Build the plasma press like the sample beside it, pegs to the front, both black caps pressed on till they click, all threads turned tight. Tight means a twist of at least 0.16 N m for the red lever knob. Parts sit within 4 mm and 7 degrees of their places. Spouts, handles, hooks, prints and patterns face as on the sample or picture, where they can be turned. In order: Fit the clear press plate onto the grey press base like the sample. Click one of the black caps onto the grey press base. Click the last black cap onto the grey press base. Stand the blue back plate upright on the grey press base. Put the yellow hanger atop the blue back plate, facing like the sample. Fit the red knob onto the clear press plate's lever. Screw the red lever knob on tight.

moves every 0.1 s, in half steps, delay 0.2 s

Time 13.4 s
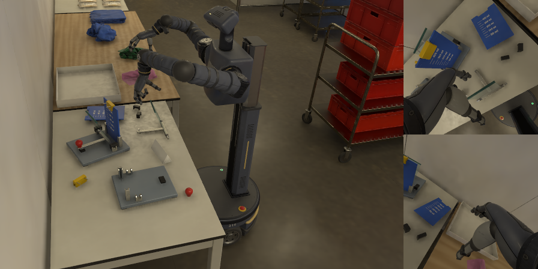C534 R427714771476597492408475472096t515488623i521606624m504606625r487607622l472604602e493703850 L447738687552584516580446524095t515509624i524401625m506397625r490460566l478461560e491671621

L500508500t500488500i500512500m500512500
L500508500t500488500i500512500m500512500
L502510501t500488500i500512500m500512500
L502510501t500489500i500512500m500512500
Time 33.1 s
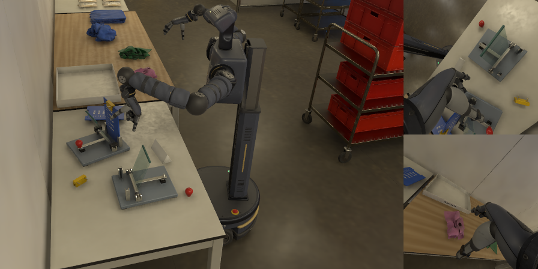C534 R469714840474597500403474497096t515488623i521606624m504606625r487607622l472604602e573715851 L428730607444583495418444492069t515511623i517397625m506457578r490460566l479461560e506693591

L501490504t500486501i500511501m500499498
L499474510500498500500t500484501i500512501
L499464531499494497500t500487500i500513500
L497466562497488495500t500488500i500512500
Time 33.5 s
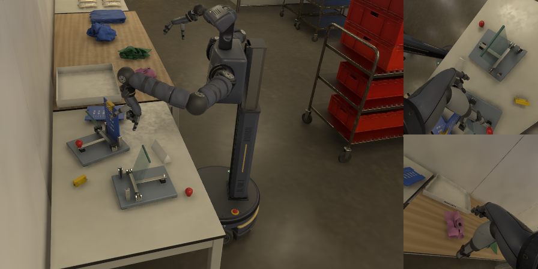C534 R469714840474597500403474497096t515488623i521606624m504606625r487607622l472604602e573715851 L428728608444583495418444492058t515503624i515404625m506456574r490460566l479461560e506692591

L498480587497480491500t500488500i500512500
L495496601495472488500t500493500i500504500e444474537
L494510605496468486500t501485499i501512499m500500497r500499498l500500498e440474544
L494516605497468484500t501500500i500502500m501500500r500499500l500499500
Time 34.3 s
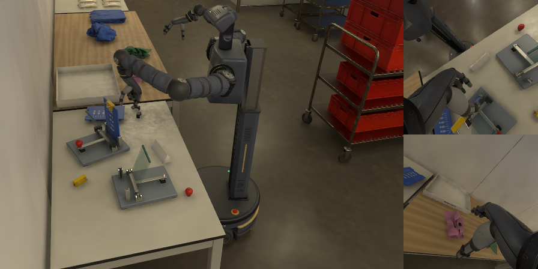C534 R469714840474597500403474497096t515488623i521606624m504606625r487607622l472604602e572715851 L427727645465590474418457463022t516479624i516429625m506456573r490460565l479461559e482685609

L495526601502466486500
L495530601505466485500
L494530599505468485500e459512558
L493532596507468485500e463512558
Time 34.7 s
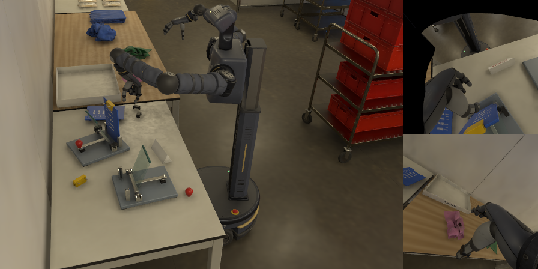C534 R469714840474597500403474497096t515488623i521606624m504606625r487607622l472604602e572715851 L427732667483593468425466442030t515484624i515422625m506456574r490460566l479461560e471686622

L495534597506466487500e466518554
L495538595506466487500e469528551
L494542592508466488500e472530550
L495548591510466488500e478532543
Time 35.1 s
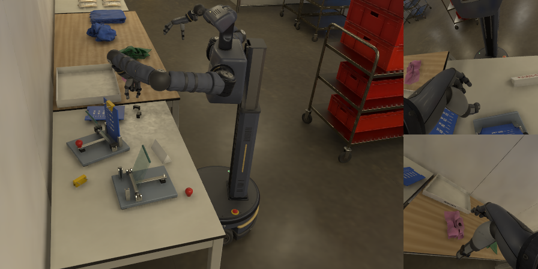C534 R469714840474597500403474497096t515488623i521606624m504606625r487607622l472604602e573715851 L426740689502595469439477424030t515484624i515422625m506456574r490460566l479461560e463690635

L496554585510466488500e482538536
L496560580512468489500e483544534
L496566574512468489500e490546526
L496576566511466491500
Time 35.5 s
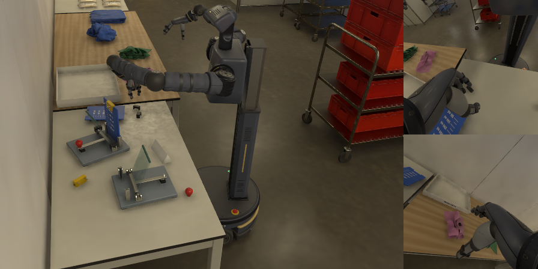C534 R469714840474597500403474497096t515488623i521606624m504606625r487607622l472604602e572715851 L426751709519596478459487410030t515484624i515422625m506456574r490460566l479461560e459698644

L496582551511470493500
L497580535510476495500
L500568519507484498500
L500552508504492499500e501526503
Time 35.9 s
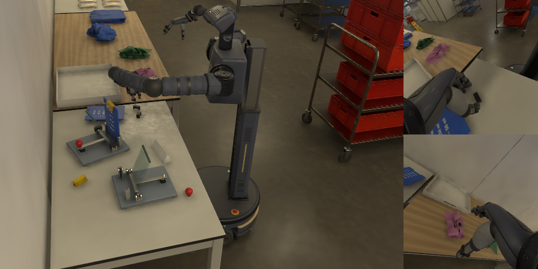C534 R469714840474597500403474497096t515488623i521606624m504606625r487607622l472604602e572715851 L426767722529595491480497402030t515484624i515422625m506456574r490460566l479461560e457710648

L499532502
hold
hold
hold
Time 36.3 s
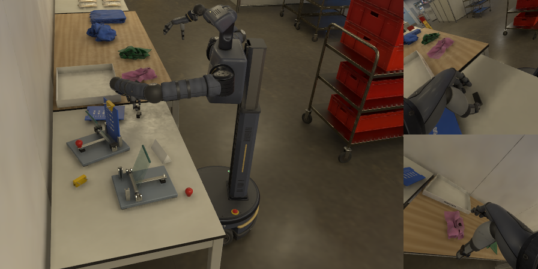C534 R469714840474597500403474497096t515488623i521606624m504606625r487607622l472604602e572715851 L426777725531595495486500401030t515484624i515422625m506456574r490460566l479461560e457714648

hold
L499524502
L501546504t500496500i500504500
L501550503t500495500i500505500
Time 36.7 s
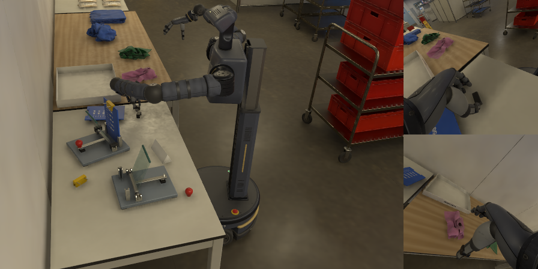C534 R469714840474597500403474497096t515488623i521606624m504606625r487607622l472604602e572715851 L425778725530595495486500401030t515484624i515422625m506456574r490460566l479461560e457715649

L500538500t500495500
L502526501t500496500i500504500
L500514500t500497500i500504500
Lt500501500
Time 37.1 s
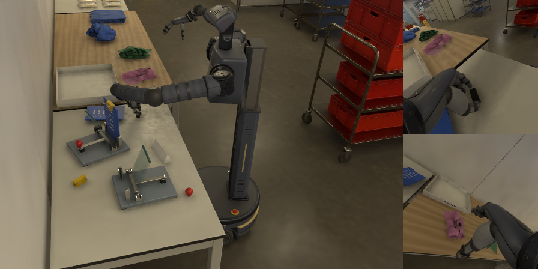C534 R469714840474597500403474497096t515488623i521606624m504606625r487607622l472604602e573715851 L426787725531595495486500401023t515479624i515426625m506456574r490460566l479461560e458721651

L501502498t501487498i502512498m500500499r500500499l500500499
Lt503472492i504526492m500500497r500500497l500500497
L501504498t504461484i506536484m500500497l501500497
Lm500500497r500500497
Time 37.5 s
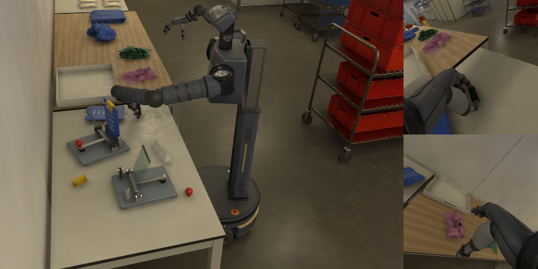C534 R469714840474597500403474497096t515488623i521606624m504606625r487607622l472604602e573715851 L426788725531595495486500401019t515477624i515429625m506457574r491460565l479461559e458721651

Lt504462484i506538484m500500497r499500497l501499498
L500502500m500500497l500500498
Lm500500497r500500497l500500498
L500500500m500500497l500500498
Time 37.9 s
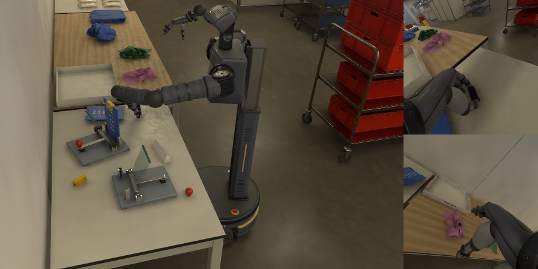C534 R469714840474597500403474497096t515488623i521606624m504606625r487607622l472604602e573715851 L426788725531595495486500401018t516476624i515430625m506456569r490460561l479460556e458721651

L500490500m500500497r500499497l500499498
L500474500e497480495
L499448496i507538483m500499497r500499498l500499498e498464485
L501426490500496500500e500454473
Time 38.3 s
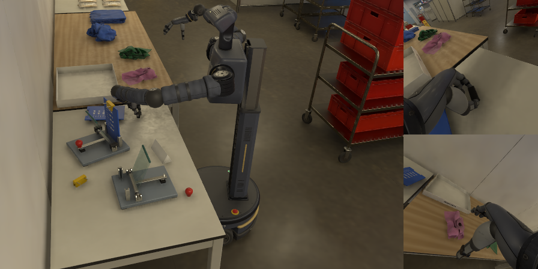C534 R469714840474597500403474497096t515488623i521606624m504606625r487607622l472604602e573715851 L426787725531595495486500401018t516475624i514429625m507456565r490459558l479460553e458720650

L503410476500490500500e506446454
L506402460500484500500t503462484r499499499l500499499e514442437
L508406442500478500500e527442420
L510416430501472498500e539450410
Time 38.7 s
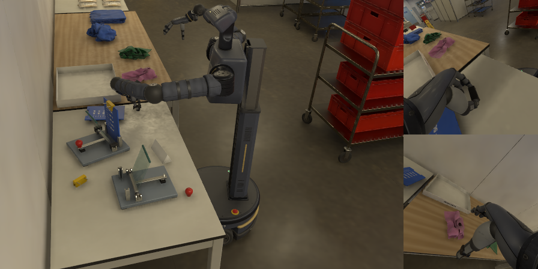C534 R469714840474597499403474497096t515488623i521606624m504606625r487607622l472604602e573715851 L426770721530595497491499400018t516475624i515429625m507455563r490459557l478459551e459708640

L511426419501470498500e548456408
L513432414500468500500e559458407
L515442406500468500500e566466410
L514448402501468498500e573472416
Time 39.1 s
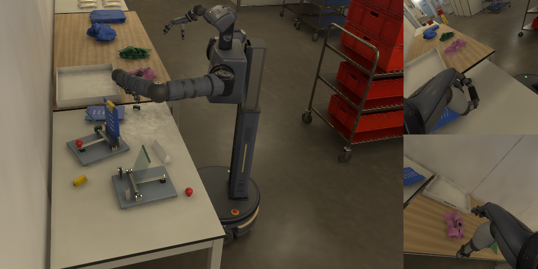C534 R469714840474597500403474497096t515488623i521606624m504606625r487607622l472604602e573715851 L428752706530595503512500401018t514475624i515429625m507455563r490458556l478458551e470698620

L513454399501468498500
L514458397500468500500
L516464396500470500500
L517468394500470500500e583496444
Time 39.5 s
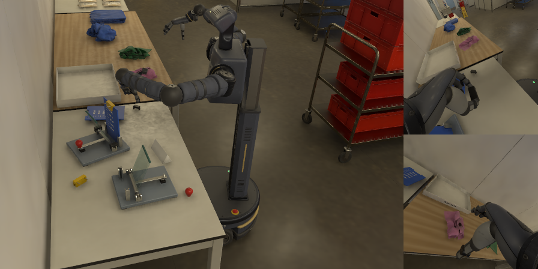C534 R469714840474597500403474497096t515488623i521606624m504606625r487607622l472604602e573715851 L431741684528595512536500407018t514475624i515429625m507455563r490458556l478458551e487694603

L515470393498468499500e582496452
L515472393499468497500
L517478394501468498500
L515480392500468500500t506462484r500499499
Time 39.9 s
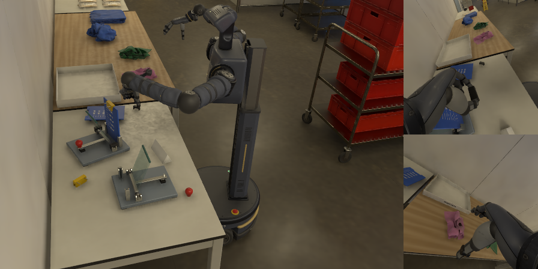C534 R469714840474597500403474497096t515488623i521606624m504606625r487607622l472604602e573715851 L434734661525595518558500418018t514475624i515429625m507455563r490458556l478458551e505694591

L515480392498468499500
L515482392498468499500
L517484392498470499500
L517486392500470500500
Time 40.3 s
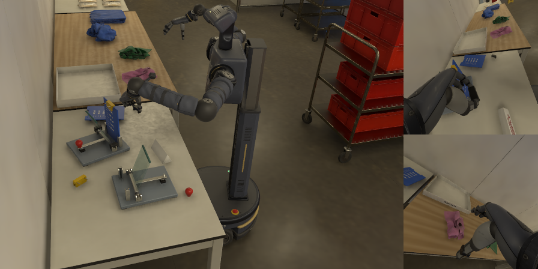C534 R469714840474597500403474497096t515488623i521606624m504606625r487607622l472604602e573715851 L438730638520595524576500435018t516475624i515429625m507455563r490457556l478458551e521699586

L515490392500468500500
L516494390498468499500
L516498390498468499500
L515502392500468500500
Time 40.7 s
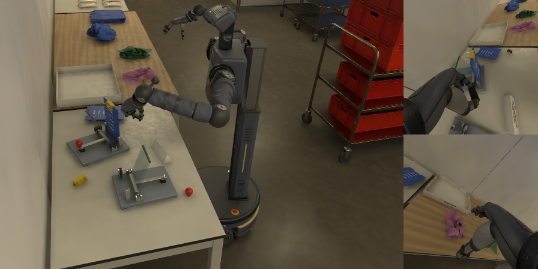C534 R469714840474597500403474497096t515488623i521606624m504606625r487607622l472604602e573715851 L441727614513595528589501455018t516475624i515429625m507455563r490457556l478458551e532703584

L517508392500468500500
L517514392498468499500
L517522394498468499500
L516530396500468500500
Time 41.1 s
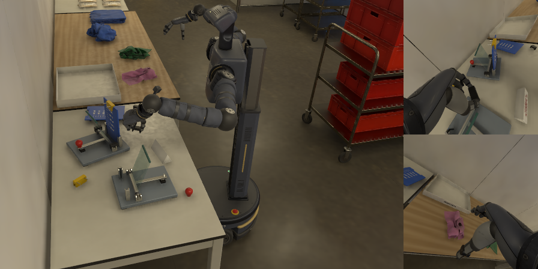C534 R469714840474597500403474497096t515488623i521606624m504606625r487607622l472604602e573715851 L444728590506595531598500479018t516475624i515429625m507455563r490457556l478458551e539706584

Re501500498 L515542400500468500500e513514500
L513554406498468499500
L512564416498468499500
L513578426498468499500
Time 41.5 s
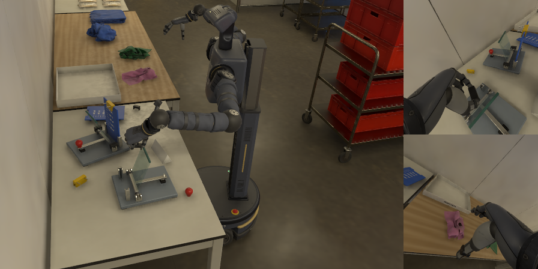C534 R469714840474597500403474497096t515488623i521606624m504606625r487607622l472604602e573715851 L447736567499595532600500503018t516475624i515429625m507455563r490457556l478458551e542708584

L510588440499470502500
L508596454500472500500
L505596470498478499500
L503588484498484499500
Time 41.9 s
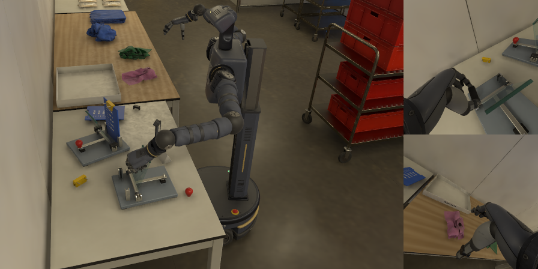C534 R469714840474597500403474497096t515488623i521606624m504606625r487607622l472604602e573715851 L449754552492595530597500526018t516475624i515429625m507455563r490457556l478458551e544709584

L502568492499490502500
L501546496
L500522500498498499500
L500506500
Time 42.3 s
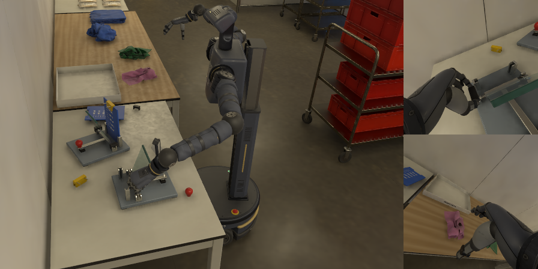C534 R469714840474597500403474497096t515488623i521606624m504606625r487607622l472604602e573715851 L450771548489595529593500536018t516475624i515429625m507455563r490457556l478458551e543709584

L500500500500500500500
hold
hold
hold
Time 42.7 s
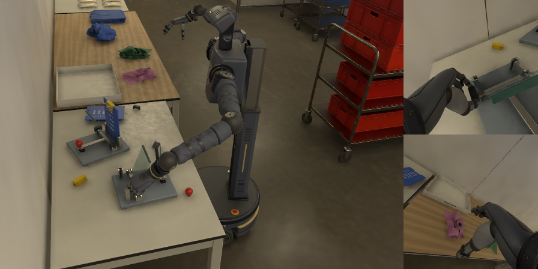C534 R469714840474597500403474497096t515488623i521606624m504606625r487607622l472604602e573715851 L450773548489595529593500536018t516475624i515429625m507455563r490457556l478458551e543709584

L499504502
L497510503503500499500
L497516501
L500520500
L502520501
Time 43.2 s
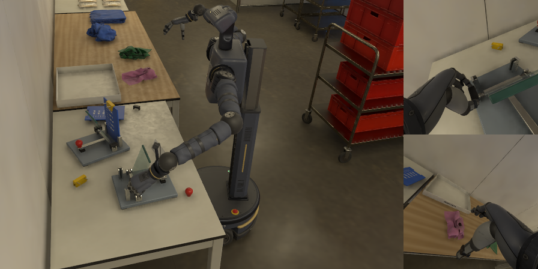C534 R469714840474597500403474497096t515488623i521606624m504606625r487607622l472604602e573715851 L450774549489595530593499536018t516475624i515429625m507455563r490457556l478458551e542709584

L500518500
L500512500
hold
hold
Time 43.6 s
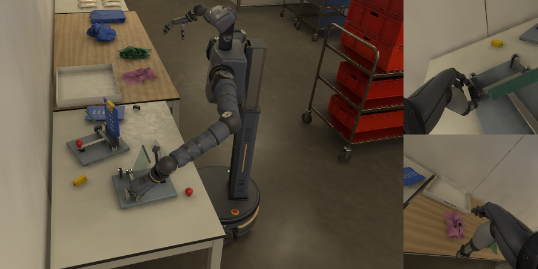C534 R469714840474597500403474497096t515488623i521606624m504606625r487607622l472604602e573715851 L450778549489595530593499536018t516476624i515430625m507455563r490457556l478458551e540709584

hold
L500512500500504500500
L500522500500506500500
L500528500501506498500
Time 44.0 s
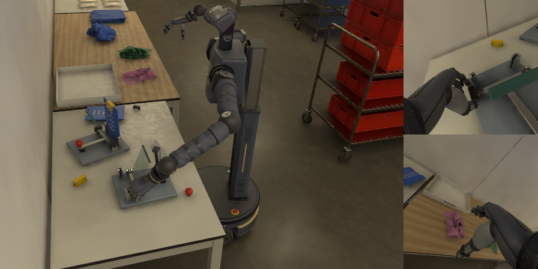C534 R470714840474597500403474497096t515488623i521606624m504606625r487607622l472604602e573715851 L450778549489595530594500535018t516476624i516430625m507455563r490457556l478458551e540709584

L500534500
L502538501499504496500
L502540501
L501540503
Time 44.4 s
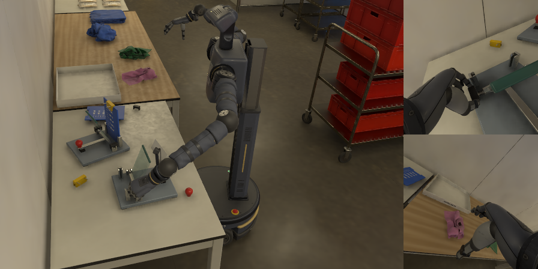C534 R470714841474597499404474497096t515488623i521606624m504606625r487607622l472604602e573715851 L450779548489595530594501533018t518476624i516431624m507455563r490457556l478458551e537709584

hold
L503528503501500496500
L503516503501498496500
L503508503501496496500
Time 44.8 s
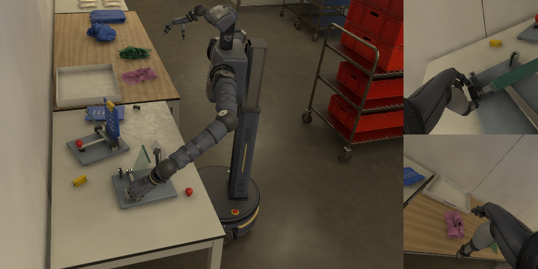C534 R470714841474597499404474497096t515488623i521606624m504606625r487607622l472604602e573715851 L449779548489595530594501533019t518477624i516431624m507455563r490457556l478458551e537709584

L503502503501496496500
L501500503
L501502503
hold
